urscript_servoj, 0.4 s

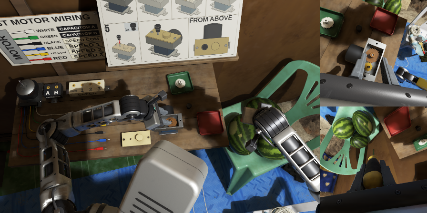R joints 115 61 -90 110 -94 91 -129, 476 -279 1027, 47 -6 -88, 5 100 -4, 29. L joints 70 33 -63 109 -105 75 6, 463 13 899, 26 -52 -82, -90 -45 0, 33. Torso joints 302. Base. Camera 77 -43 1860, 40 8 -91, 20 -98 0
servoj([2.0128, 1.0647, -1.5696, 1.9264, -1.6410, 1.5874, -2.2516]) # right
rq_move(188) # right
servoj([1.2237, 0.5743, -1.0995, 1.8981, -1.8356, 1.3081, 0.1074]) # left
rq_move(179) # left
set_torso([0.302])
set_base([0.000, 0.000, 0.0000])

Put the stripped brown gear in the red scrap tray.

rq_move(211) # right
servoj([1.2127, 0.5643, -1.1098, 1.8871, -1.8521, 1.2955, 0.1045]) # left
rq_move(196) # left
set_base([0.000, 0.000, 0.0001])
